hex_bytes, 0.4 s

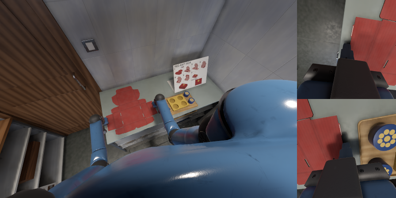R 74 877 472, -7 98 20, 93 -1 36, 0. L -388 877 294, -8 98 19, 93 1 36, 0. Base. Camera 897, 0 84 54, 100 0 0

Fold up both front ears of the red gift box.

8397936E9800800800FFF8388756F7800800800FF1800800800
